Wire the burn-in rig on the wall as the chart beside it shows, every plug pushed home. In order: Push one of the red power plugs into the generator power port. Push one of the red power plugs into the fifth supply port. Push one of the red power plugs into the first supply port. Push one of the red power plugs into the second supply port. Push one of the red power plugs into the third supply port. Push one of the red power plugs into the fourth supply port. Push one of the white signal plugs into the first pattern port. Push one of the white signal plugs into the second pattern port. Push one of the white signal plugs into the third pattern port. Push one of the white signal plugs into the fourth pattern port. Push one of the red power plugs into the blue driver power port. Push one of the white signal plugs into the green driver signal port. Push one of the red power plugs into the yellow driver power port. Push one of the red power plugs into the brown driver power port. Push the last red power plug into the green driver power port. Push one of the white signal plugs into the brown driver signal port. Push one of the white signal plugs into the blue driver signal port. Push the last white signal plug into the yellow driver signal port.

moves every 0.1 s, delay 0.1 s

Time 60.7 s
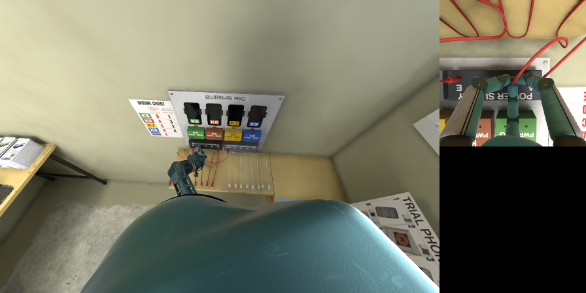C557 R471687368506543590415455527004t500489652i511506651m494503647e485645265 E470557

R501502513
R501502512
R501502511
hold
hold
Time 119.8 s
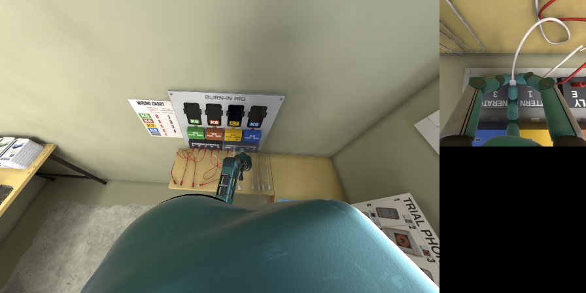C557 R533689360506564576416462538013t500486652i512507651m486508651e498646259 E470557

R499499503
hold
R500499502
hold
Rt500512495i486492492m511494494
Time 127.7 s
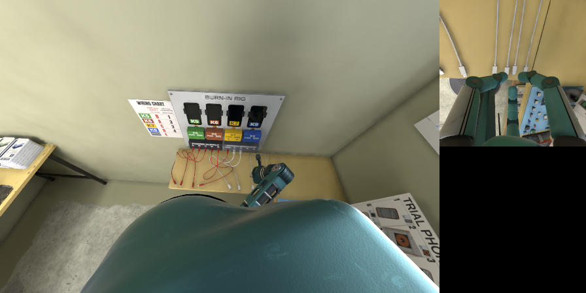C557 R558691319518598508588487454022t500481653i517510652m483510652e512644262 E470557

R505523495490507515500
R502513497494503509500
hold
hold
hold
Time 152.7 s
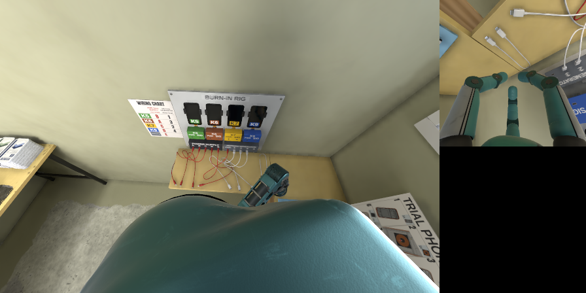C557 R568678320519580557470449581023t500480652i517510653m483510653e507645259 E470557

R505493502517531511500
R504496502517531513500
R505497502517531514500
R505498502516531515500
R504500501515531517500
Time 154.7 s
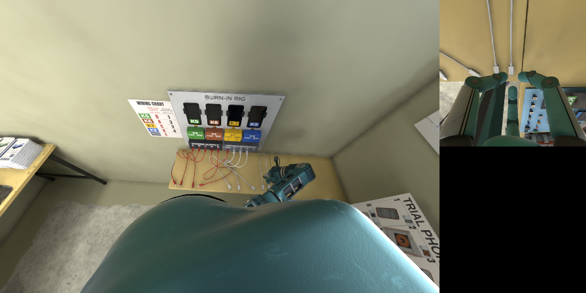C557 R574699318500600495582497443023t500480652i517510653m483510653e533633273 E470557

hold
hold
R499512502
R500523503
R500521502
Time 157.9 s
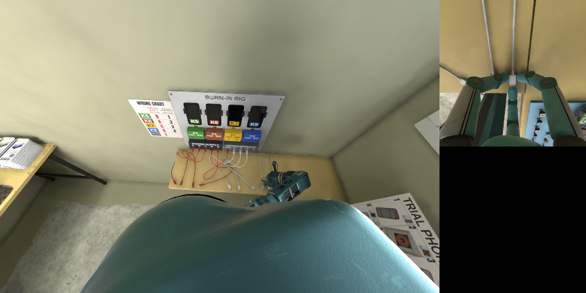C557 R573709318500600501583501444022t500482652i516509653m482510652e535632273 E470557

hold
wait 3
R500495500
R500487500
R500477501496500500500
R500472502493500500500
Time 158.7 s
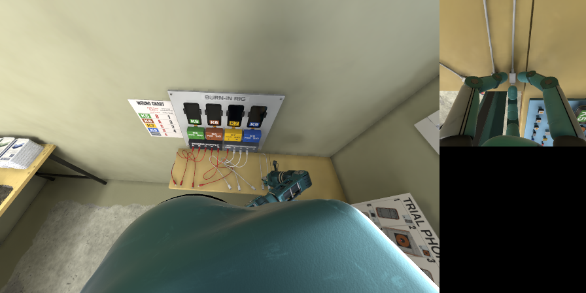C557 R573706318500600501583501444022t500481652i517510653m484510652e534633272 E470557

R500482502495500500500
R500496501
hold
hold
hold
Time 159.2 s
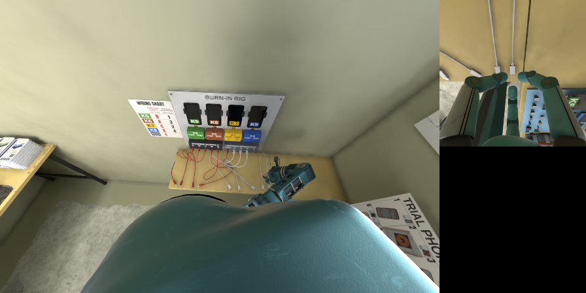C557 R573699318500600495583497444022t500481652i517510653m484509652e534632274 E470557

R499512501
R500522503
R500521502
R500514501
R500509500
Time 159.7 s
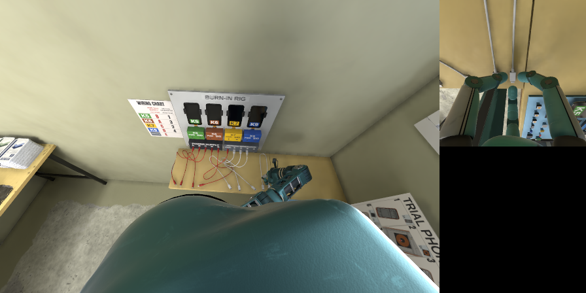C557 R573706319500600495583497444022t500481652i517510653m484509652e536631276 E470557

R500505499
R500503498
R500503498
R500503499
Rm499501501
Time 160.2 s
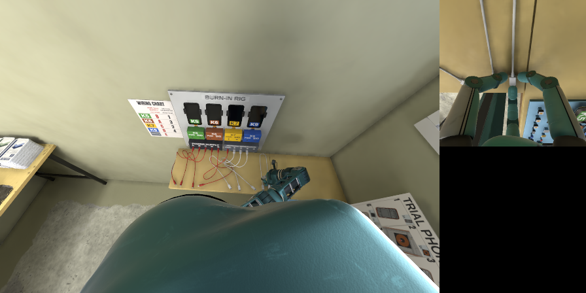C557 R574709318500600495583497444022t500481652i517510653m484509652e537630276 E470557

hold
hold
hold
hold
R500501500504501500500t500503501i496498500m499501501
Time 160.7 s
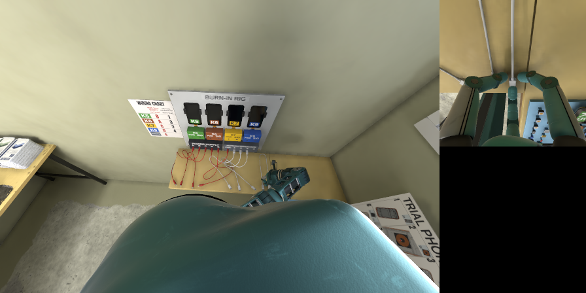C557 R574709318500600495583497444022t500481652i517510653m483510652e537630276 E470557

R500500499507501500500t500504500i495497499
R499500499505500500500t500505500
Rt500506499i495497499
Rt500502499i498499499m502499499
Rt500504498i494497497m506496497
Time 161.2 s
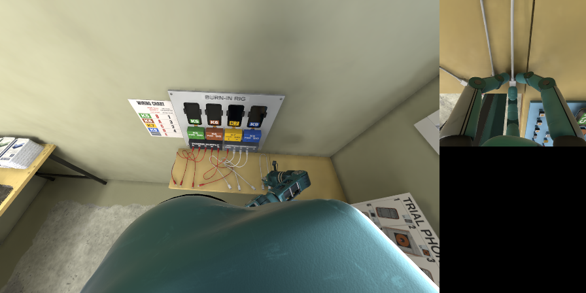C557 R573709318500600501582501443018t500484653i513508653m482510652e535632273 E470557

Rt500505497i493496496m508496497
R500497500
R500492500
R500487500t500506497i492496496
R500482501501499499500t500507497i491495495m505497497
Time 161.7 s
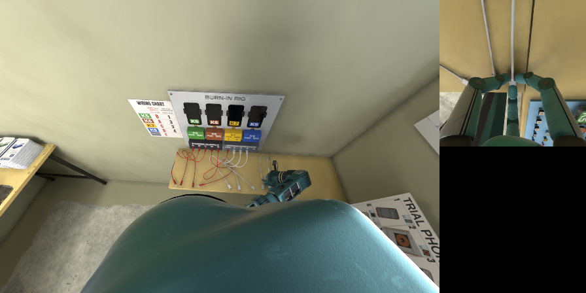C557 R573707318500600501582501443014t500485652i513507652m486508651e534633273 E470557

R499478503503494493500i490494495m507496497
R496476504506488486500t500508496i489493494m508496496
R494473506508480480500t500509496i488493494m509495496
R492472509508475476500t500510495i487492493m510495495
R491476512507472476500t500511495i486492492m511494494
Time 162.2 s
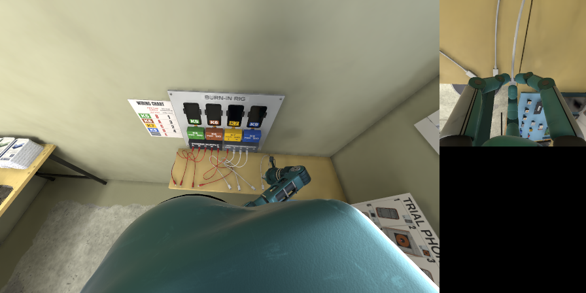C557 R572695320518598511590488459013t500485652i512507652m486508651e524639268 E470557

R491482513506470477500i485491491m512494493
R492488513503470477500t500512494i485490491m512493493
R492492513501470478500t500510495i486491492m511494494
R491495513499469478500i487492493m510495495
R490498512498469478500i488492493
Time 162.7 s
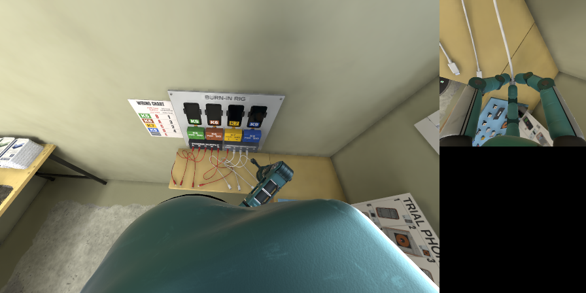C557 R569685328545581538586449508013t500486652i512507652m486508651e511644263 E470557

R489500511497469479500i487491492m511494494
R490501510496469479500t500512494i485490490m512493493
R490501510495468479500t500513493i483489489m514492491
R489502510494468479500t500514493i482488489m515492491
R489502511493469479500i483488489
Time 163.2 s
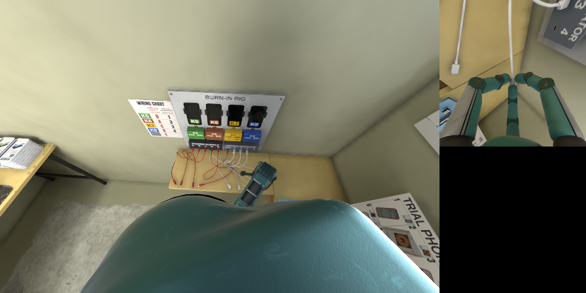C557 R564685335545566561540424552012t500486652i512507652m486508651e504646258 E470557

R489502512493469480500t500512494i485490491m512493493
R489502514493468480500t500513493i484489489m514492491
R489502516494468480500t500514493i483488489m515492491
R489503518494469480500i483488489m515492491
R489504521493469480500i483488489m515492491
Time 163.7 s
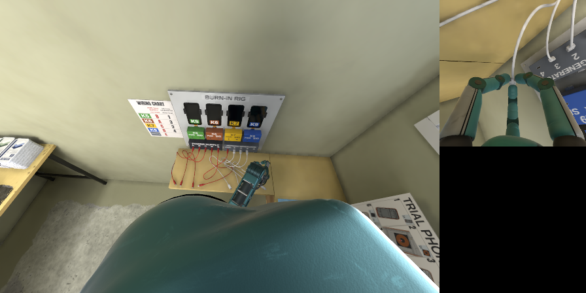C557 R557685342527560575472430566012t500486652i512507652m486508651e501646256 E470557

R491504523493471480500i483488489m515492491
R492504523495474482500i483488489m515492491
R493503522496479485500i483488489m515492491
R496503518496484488500i483488489m515492491
R498501510498491493500t501512494i486489491m512494493
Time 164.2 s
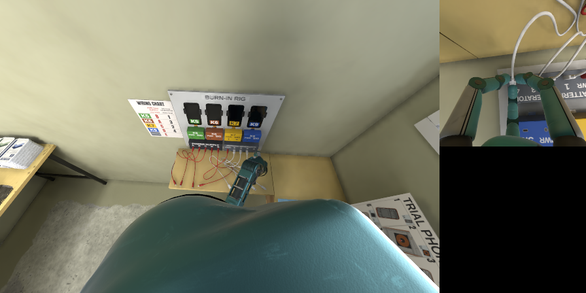C557 R552688355508563577422456544012t500486652i512507652m486508651e502646260 E470557

Rt500510496i487493493m511494494
hold
hold
R500501503
R500502506
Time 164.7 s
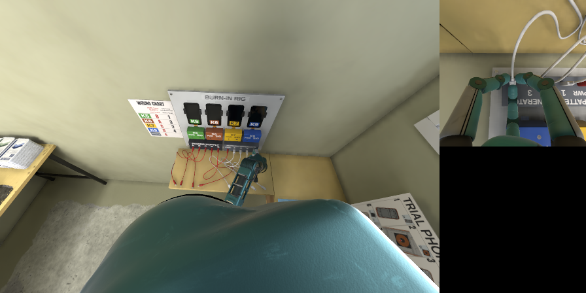C557 R551688357506564576416462539013t500486652i512507652m486508651e502645262 E470557

R501501506
R501500504
R500500502
R499500502
hold
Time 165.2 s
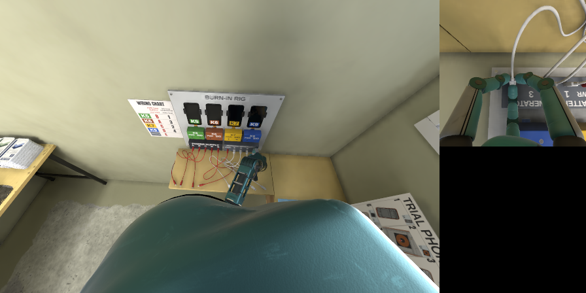C557 R552689359506564576416462539013t500486652i512507652m486508651e503645264 E470557

R499500502t500512494i486492492m512493493
R500500502t500513494i484491491m514492492
Rt500514493i482490489m516491491
Rt500515492i481489488m516491490
hold
Rt500514493i483490490m515491491
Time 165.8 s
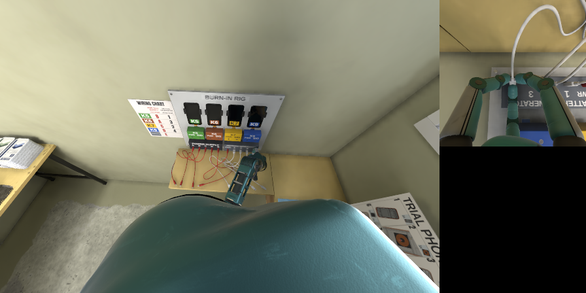C557 R552689360506564576416462539012t500486652i512507652m487508651e503645264 E470557

R500498501t500512495i485491492m512493493
R500497501501500500500t500510495i487492493m511494494
R500496501504500500500t500509496i488493494m509495495
R500495500507500499500i489493494
R500495500511500499500t500508496m508496495
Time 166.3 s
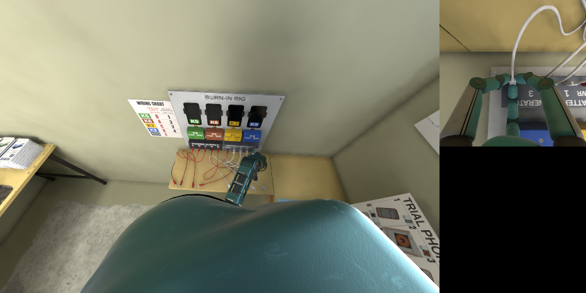C557 R551688359506563577416461538012t500486652i512507652m487508652e503645263 E470557

R500497500514500499500i490494495m504498498
R500499500t500508497
R500499501503500500500m499501501
R500500502501500500500t500507497
hold
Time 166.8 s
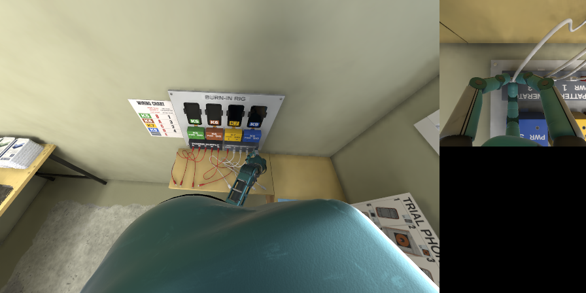C557 R552687359507551586416457532007t500486653i512507652m494504648e501646258 E470557

hold
Rt500514493i483490490m507496496
R499499503500502500500t500522488i474485482m516491489
R499499504t500524486i471483478m518490486
R500499504
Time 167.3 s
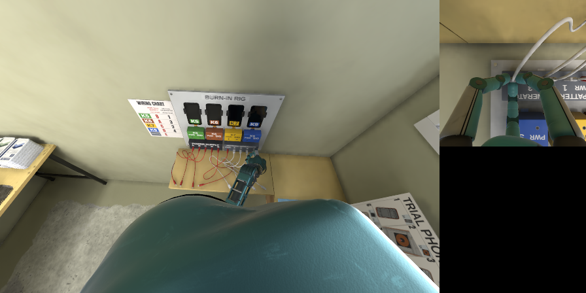C557 R551687359508550586416457533005t500486652i512507652m495503647e500646258 E470557

R500499505
R500499506
R500500507
R500500510
R501499511
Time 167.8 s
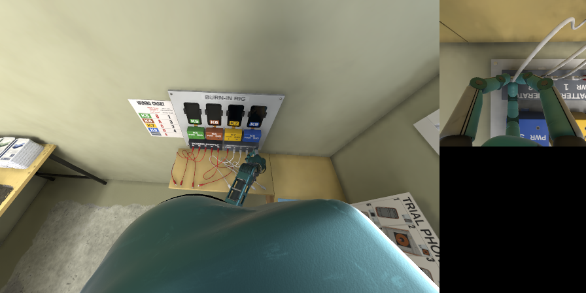C557 R551686361508550586416457533004t500487652i511507652m497502646e501646259 E470557

R501500511
R501501511
Rm513492490
R500500508
hold
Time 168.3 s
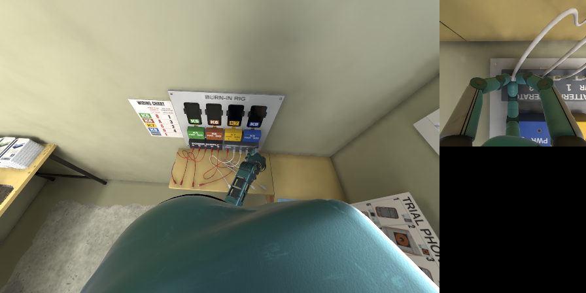C557 R552686362508551586416457533002t500487652i511507652m498501645e501646261 E470557

hold
R500500509
R500500510
R500501510
R500502511
hold
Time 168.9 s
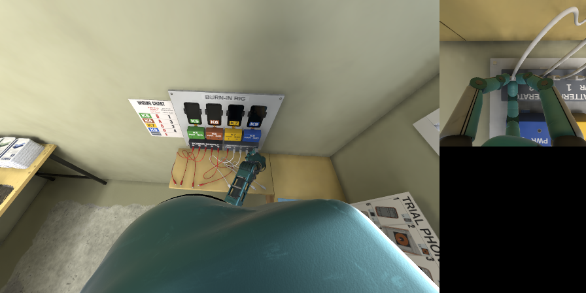C557 R552686363508551586416457533002t500487652i511507652m499501644e502646262 E470557

hold
R500501505
R500500500
R500500498
R499500497
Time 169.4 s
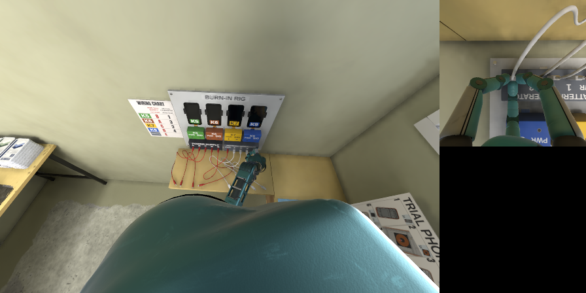C557 R552686361508550586416457533002t500487652i511507652m499501644e501646260 E470557

R499501497
Rt500521488i474485481m510494493
Rt500524486i471483479m512493491
hold
Rt500523486i472484479
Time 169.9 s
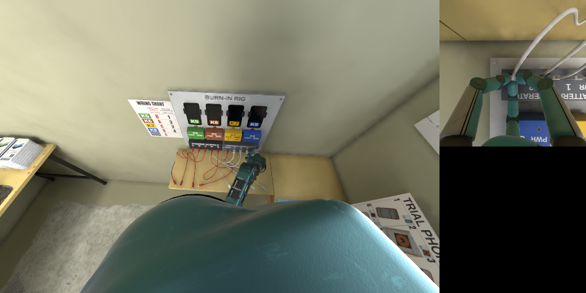C557 R551686361508550586416457533002t500486652i511507652m499501645e501646259 E470557

R500500499t500517490i478488485m506496495
R500500500t500505497i493496495m494503504
Rt500496500i503502500m486508508
R500500499t500495500i505503500m484509508
R500499494t500496500i505503500
R499497487t500497500i505503500
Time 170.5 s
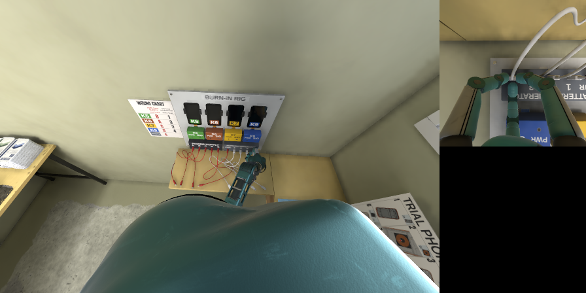C557 R552686361508550586416457533014t500483652i513508652m489506651e501646259 E470557

R498490480t500499500m498501500
R497483477500498499500t500501500
R491482478495493495500t500501500i500500501
R483484481490487491500i498499500
R470487482487480488500i498499500
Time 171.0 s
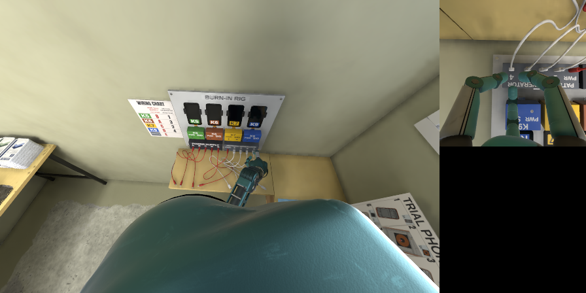C557 R549680351506553585413460531022t500481652i518510652m484509652e497647251 E470557

R458490481486474487500
R453493481486472487500
R451495482486471487500
R450496484485469487500
R450497485485468488500
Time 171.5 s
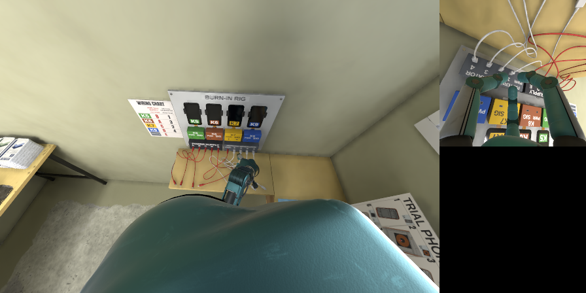C557 R527675340486574565401487493021t500481652i516509652m484509652e493647243 E470557

R451500484485468489500
R451503483485467489500
R451508483487467490500
R452513484488468491500
R454522485489468492500
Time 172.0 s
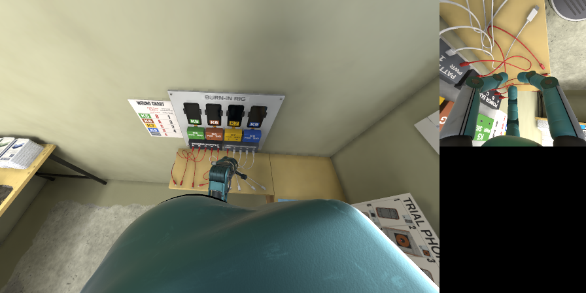C557 R499676330476593529421499439021t500481652i516509652m484509652e494647241 E470557

R457528487491469494500
R464533489493473495500
R471534491494476495500
R480531493495481496500
R487525496497486497500
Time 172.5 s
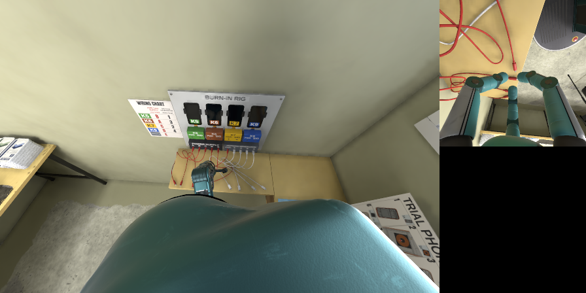C557 R478692322482598501464494407021t500481652i516509652m484509652e495647242 E470557

R494514498499492499500
R498504500
hold
hold
hold
